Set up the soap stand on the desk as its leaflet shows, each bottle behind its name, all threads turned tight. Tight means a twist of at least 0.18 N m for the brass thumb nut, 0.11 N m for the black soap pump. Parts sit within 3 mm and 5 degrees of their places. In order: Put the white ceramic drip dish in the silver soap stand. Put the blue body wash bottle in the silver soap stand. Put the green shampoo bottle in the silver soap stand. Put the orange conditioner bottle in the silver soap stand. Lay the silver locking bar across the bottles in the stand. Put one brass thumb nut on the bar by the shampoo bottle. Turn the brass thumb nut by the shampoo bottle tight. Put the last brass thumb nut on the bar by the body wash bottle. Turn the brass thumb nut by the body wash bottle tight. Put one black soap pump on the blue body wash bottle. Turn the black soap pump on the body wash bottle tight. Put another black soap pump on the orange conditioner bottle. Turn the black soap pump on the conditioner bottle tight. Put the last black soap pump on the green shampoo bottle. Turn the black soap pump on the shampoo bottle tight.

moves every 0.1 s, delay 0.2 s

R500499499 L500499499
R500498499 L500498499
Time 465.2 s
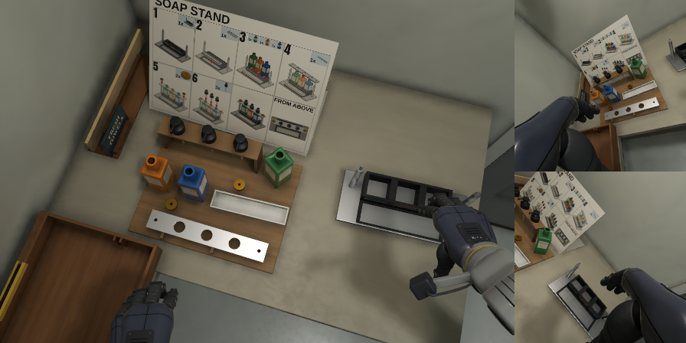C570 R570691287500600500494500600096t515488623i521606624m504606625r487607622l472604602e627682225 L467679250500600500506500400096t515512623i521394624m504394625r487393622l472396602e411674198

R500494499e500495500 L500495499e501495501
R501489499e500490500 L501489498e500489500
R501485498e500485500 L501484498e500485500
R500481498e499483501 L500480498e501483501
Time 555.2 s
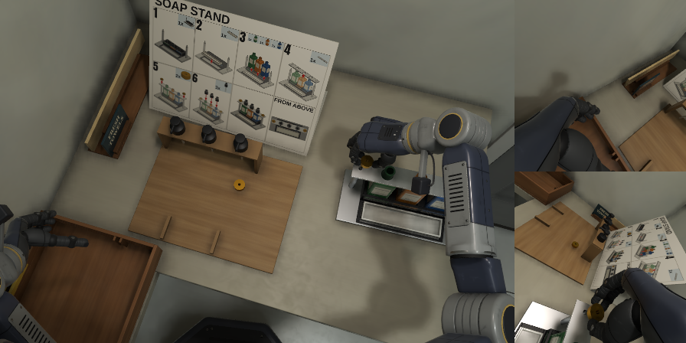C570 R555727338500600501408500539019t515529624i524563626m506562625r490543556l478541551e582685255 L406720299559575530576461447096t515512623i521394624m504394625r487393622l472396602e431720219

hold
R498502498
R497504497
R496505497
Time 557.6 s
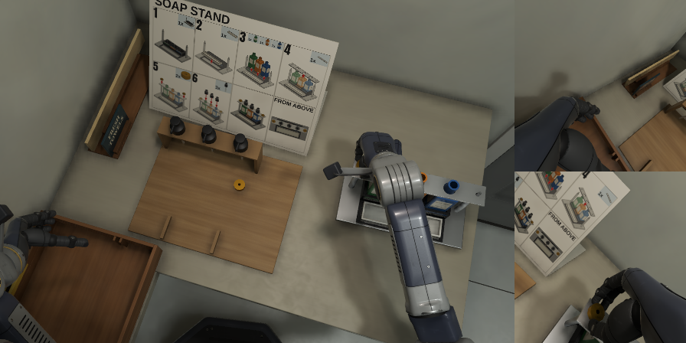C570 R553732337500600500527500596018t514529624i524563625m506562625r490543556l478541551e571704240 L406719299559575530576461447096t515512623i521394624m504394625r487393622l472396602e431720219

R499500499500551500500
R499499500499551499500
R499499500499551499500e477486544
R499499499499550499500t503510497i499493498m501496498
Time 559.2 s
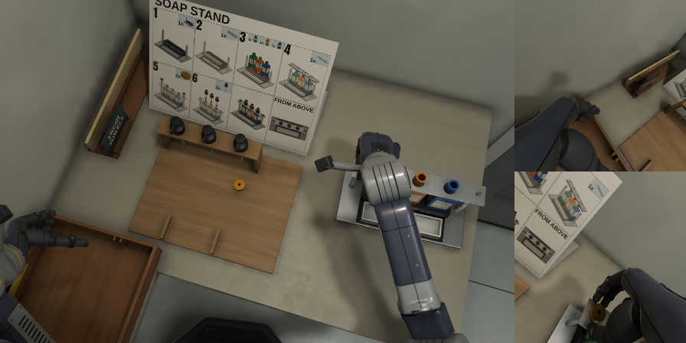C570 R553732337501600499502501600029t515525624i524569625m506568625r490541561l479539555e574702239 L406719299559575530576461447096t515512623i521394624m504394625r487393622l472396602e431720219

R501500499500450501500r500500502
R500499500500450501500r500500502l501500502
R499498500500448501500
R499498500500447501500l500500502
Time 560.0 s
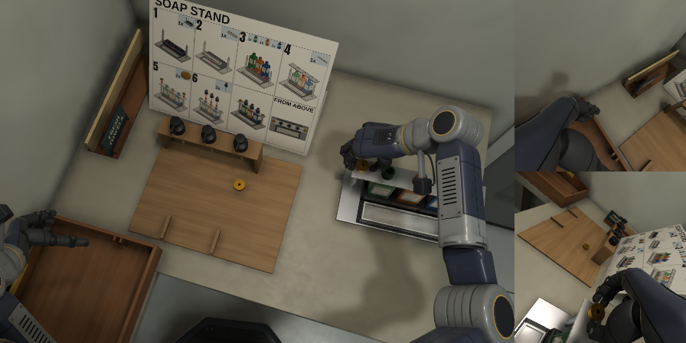C570 R553732337500600500402500522024t515526624i524566625m507565626r490540566l478539559e579684259 L406720299559575530576461447096t515512623i521394624m504394625r487393622l472396602e431720219

Rt500504499m500498499r500500499
Rt501509498i499497499m500496498r500500497l501501498
Rt502513497i499496499m499494498
Rr500500497l501500497
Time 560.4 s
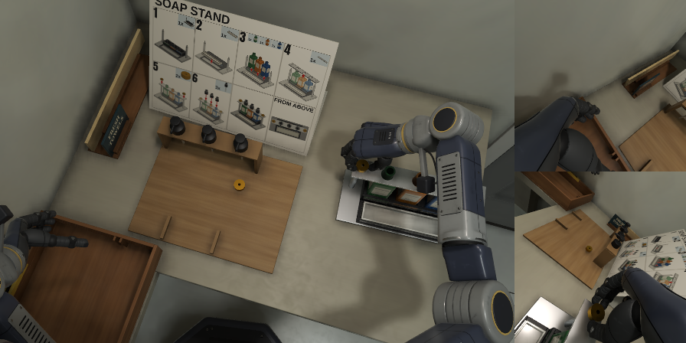C570 R553732337500600500402500522021t515528624i524564625m507564625r490540565l479539559e579684259 L406719299559575530576461447096t515512623i521394624m504394625r487393622l472396602e431720219

R499499499500502500500t501513497i499495499m500494498r500500497l501500498
R499499499500521499500t501512497l500500498e507508481
R499500499500542499500r500500497l500500498
R500500498501550500500l500500498
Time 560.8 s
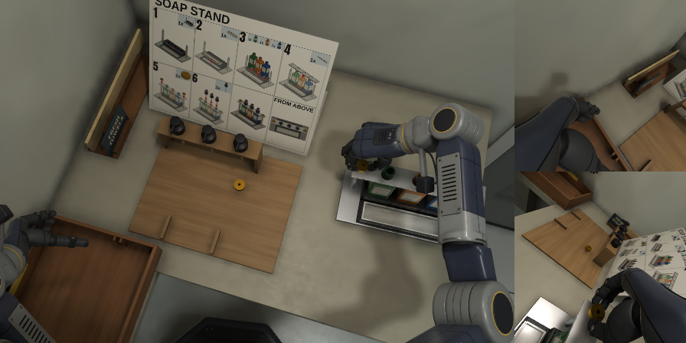C570 R553732337500600499406501535020t515529624i523563625m507563625r490540561l479540556e581685255 L406719299559575530576461447096t515512623i521394624m504394625r487393622l472396602e431720219

R500500499501550500500r500501497l500501498
R499500499500549500500e496517475
R499500499500548500500m499493497r500501498l500501498
R499500500500548500500
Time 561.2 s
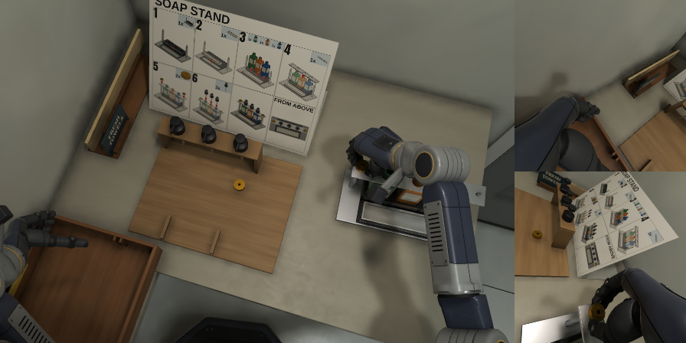C570 R553732337500600499456501590019t514529624i523563625m507564625r490541558l478540553e580695240 L406719298559575530576461447096t515512623i521394624m504394625r487393622l472396602e431720219

R499499500500549500500
R500499499500551500500t502512497r500501499l500501499
R500500499500554499500e478509525
R500500499499555499500
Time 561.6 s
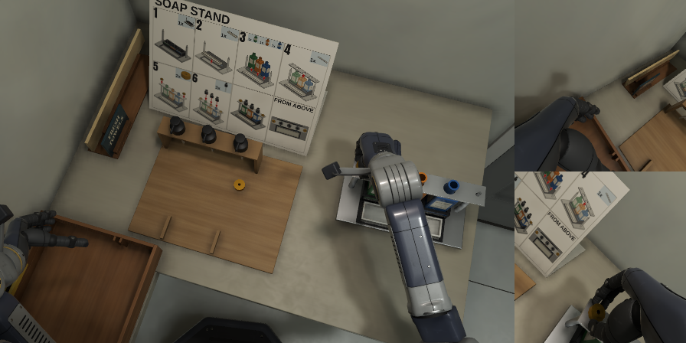C570 R553732337499600500529500596019t514529624i523563625m506563625r490541557l478541552e572703240 L406719299559575530576461447096t515512623i521394624m504394625r487393622l472396602e431720219

R500500499499555499500i500495498m500493498r499501499
R500500499499555499500e475490544
R500500499499554499500
R500499499499546499500t502507498i499498499m500496498
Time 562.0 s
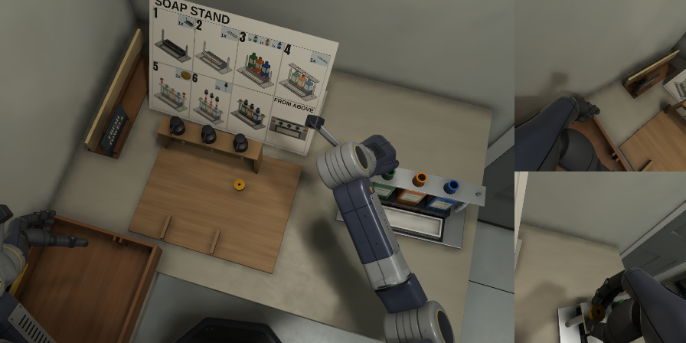C570 R553732337499600501590500543019t514529624i524562625m506563625r490542556l478542551e562702257 L406719299559575530576461447096t515512623i521394624m504394625r487393622l472396602e431720219

R499499499499525500500t501502500i500500501m500499500
R499499498499499500500t500499500i500502500m500502500
R500499498499471500500t500497500i500503500m500502500e517506481
R500500498499453500500t500496500i500504500m500503500
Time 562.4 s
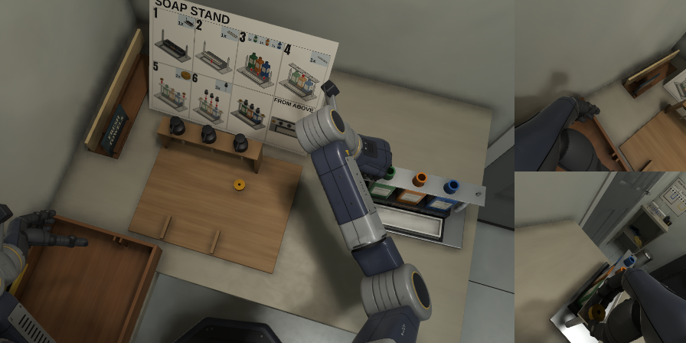C570 R553732337500600500600500507021t514528624i524563625m507565626r490542556l478542551e556699265 L406720299559575530576461447096t515512623i521394624m504394625r487393622l472396602e431720219

R500500498499447500500t500498500m500503500e527510459
R500500498500445500500i500502500r500500502l500499501
R499500499500445501500i500502500r501497503l501498505e523502462
R499500499500446501500m500501500r500498506l500499503
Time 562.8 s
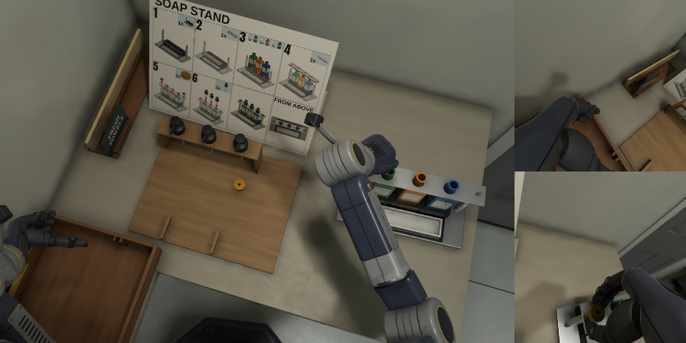C570 R553732337500600500567500574028t514525624i524567625m507568626r490542556l478542551e567704248 L406719298559575530576461447096t515512623i521394624m504394625r487393622l472396602e431720219

R500500499500447500500t501500500r500499504l501498503
R500499499500448500500r500500503l501498503e525483489
R501500499500450501500r500500502
R501499499500451501500r500500502
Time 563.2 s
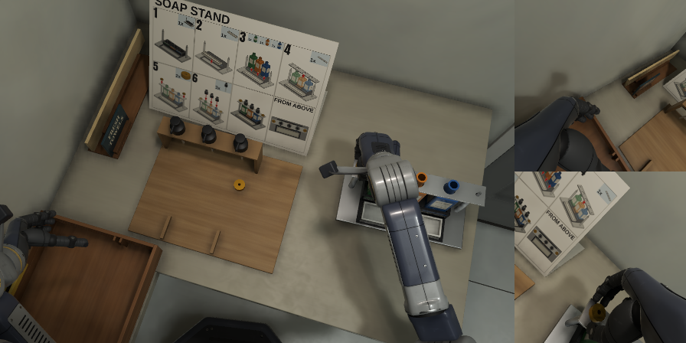C570 R553732337501600499492501600029t515524624i524569625m507569626r490540562l479539556e577699239 L406720299559575530576461447096t515512623i521394624m504394625r487393622l472396602e431720219

R501499500500451501500r500500502l500500502
R500499500500450501500r500500502
R499498500500448502500r500500502
R499497500500449502500t500503500i500498500m500497500l500501501
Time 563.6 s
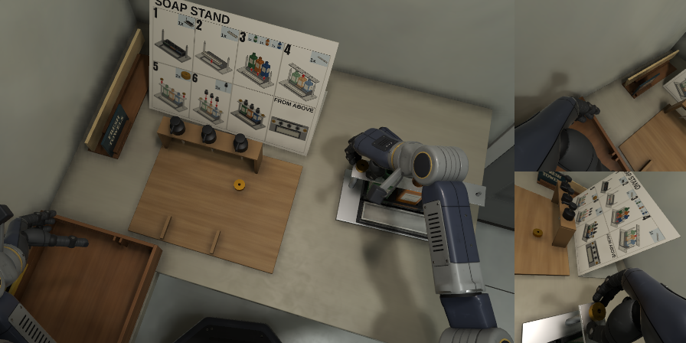C570 R554733337501600499426502567029t515524624i524569625m507569626r490540565l479538559e582690246 L406719299559575530576461447096t515512623i521394624m504394625r487393622l472396602e431720219

R499497500501465501500t500505500i500496500m500494500
Rt500505500i500495500
R499499498500498500500t500505500i500495500m500495500
Rt500502499i499500500m500499499e501496502
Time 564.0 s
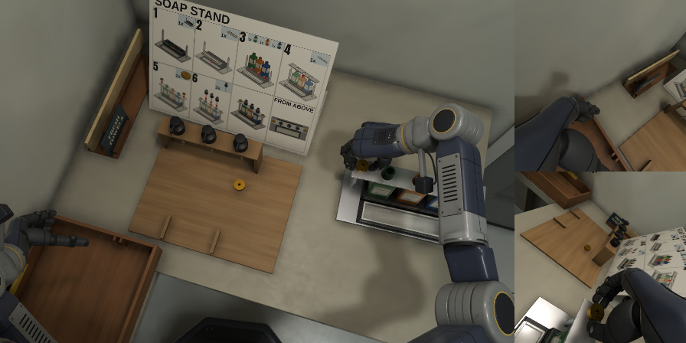C570 R553732337500600500402500522022t515528625i524565625m507564626r490540566l478539560e580683259 L406720299559575530576461447096t515512623i521394624m504394625r487393622l472396602e431720219

Rt501507498i499498499m500497498r500500499l501500499
Rt502512496i499496498m499495497r500500497l501500497
R499499499500501500500t501509498i500497499m500495498
R499499499500518499500t501508498i500497499r500500497l501500497
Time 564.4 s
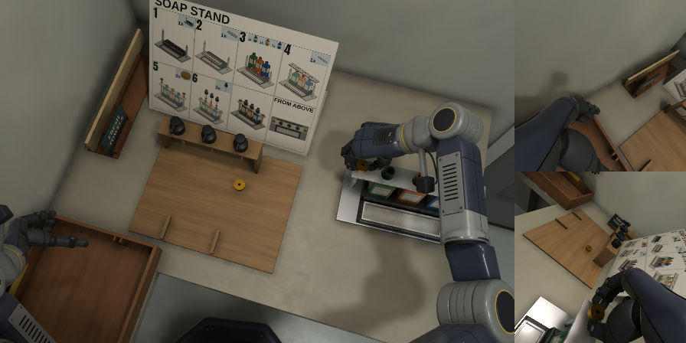C570 R553732337500600500402500522020t515529624i523564625m506563625r490540565l479539558e580682259 L406719299559575530576461447096t515512623i521394624m504394625r487393622l472396602e431720219

R499499498500540499500m500496499r500500497l501500498
R500500498500551500500t501509498i499496499l501500498
R499500498500552500500t503510497r500500497l500500498e494528465
R499499498500551500500t503511497i499495499m500495498l500500498
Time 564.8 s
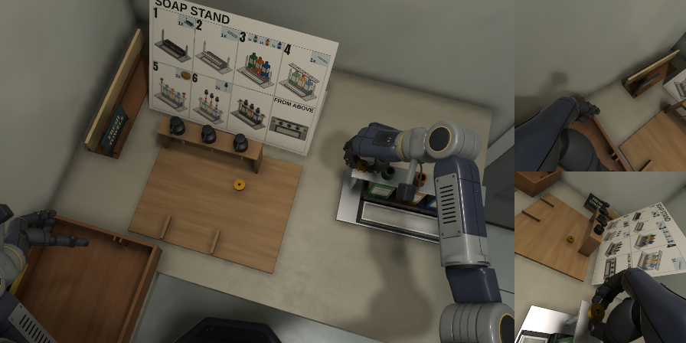C570 R554732337500600499425501566019t514530624i524564625m506563625r490540561l479539555e582690247 L406719299559575530576461447096t515512623i521394624m504394625r487393622l472396602e431720219

R498499499501550500500m500494498r500501497l500500498
R498499500501550499500l500501498
R498499499500551499500
R498499499500552500500
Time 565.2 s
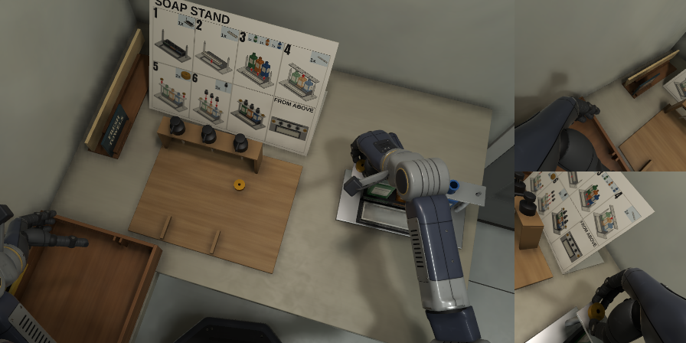C570 R554732337500600500492500600019t514530624i524564625m506563625r490540558l479540553e576700238 L406719299559575530576461447096t515512623i521394624m504394625r487393622l472396602e431720219

R499499500500553499500t504511498r499501499l500501499
R499499500499554499500e479500535
R499499500500554499500
R499500500500555499500t504511497r500502499l500501499
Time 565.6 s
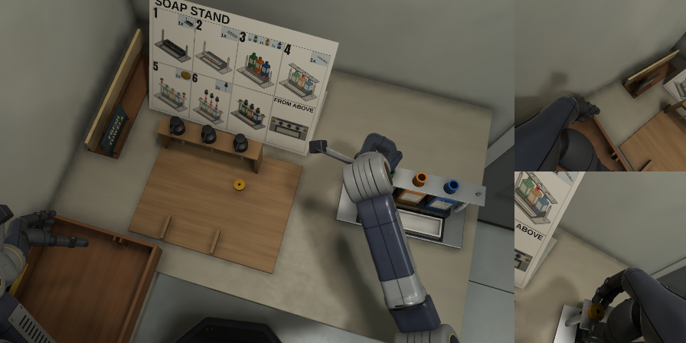C570 R554732337499600500567501574019t514530624i524564625m506562625r490541557l478541551e566705248 L406719299559575530576461447096t515512623i521394624m504394625r487393622l472396602e431720219

R499500500499555499500e474485546
R499499500499544499500t502507498i500497499m500498499r500501500
R499499500499522499500t500501500i500499500m500499500r500499501l500499501
R499499500499496499500t500499500i500501500m500501500
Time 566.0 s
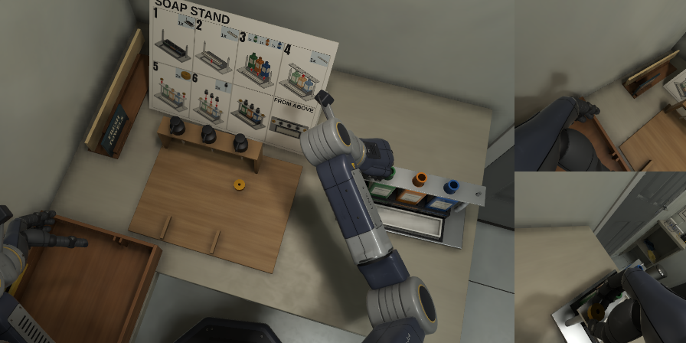C570 R553732337499600500600500507019t514529624i524564625m506562625r490543556l478542550e556700264 L406720299559575530576461447096t515512623i521394624m504394625r487393622l472396602e431720219

R500499500499469500500t501497500i500503500m500502500r500499500
R500500499500451500500t501496500i500504500m500504500e525512464
R500500498500446500500i500503500
R499499498500445500500i500501500
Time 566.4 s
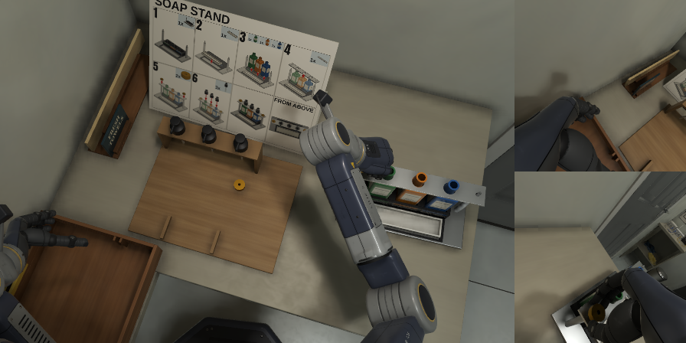C570 R553732337500600500590500543025t514526624i524567625m506566625r490542557l478541551e561703257 L406720299559575530576461447096t515512623i521394624m504394625r487393622l472396602e431720219

R499499499500445500500m500502500r500499504l501499502e522502464
R500500499500446500500t501500500l501499505
R501500499500447500500r500499507
R500499499500449501500i500501500e525483490
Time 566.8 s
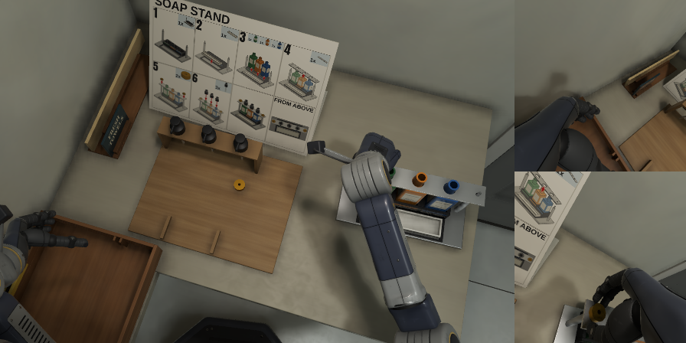C570 R553732337500600499529501596029t514525624i524568625m506568626r490541560l478540554e570704241 L406719299559575530576461447096t515512623i521394624m504394625r487393622l472396602e431720219

R501500499500450501500r500500504l500500502
R502500499500450500500
R501499499500451501500r500500502l500500502
R500499500500451501500r500500501
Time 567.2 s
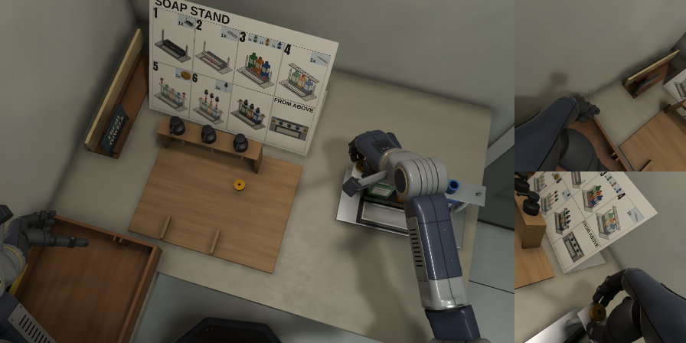C570 R553733337501600499454501589029t515525624i524569625m506569626r490540565l478540557e580696241 L406719299559575530576461447096t515512623i521394624m504394625r487393622l472396602e431720219

R499498500500448501500
R499498500500449501500t500503500i500497500m500496500l501499501
R499497500501467501500t500505500i500496500m500494500
Ri500496500
